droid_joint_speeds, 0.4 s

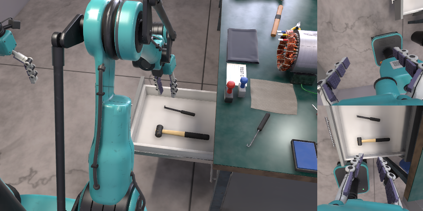R joints 1 31 135 -7 87 14, 561 -217 303, 6 -12 -99, -27 -96 10, 41. L joints 6 -10 109 0 90 -6, 377 217 471, 0 0 -100, 0 -100 0, 116. Torso joints 30. Camera -210 -332 1086, 66 13 -74, 16 -99 -2

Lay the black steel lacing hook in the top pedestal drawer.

[0.47, -0.20, -0.34, 0.17, 0.08, -0.25, 0.62, 0.00, 0.00, 0.00, 0.00, 0.00, 0.00, 0.00, 0.000]
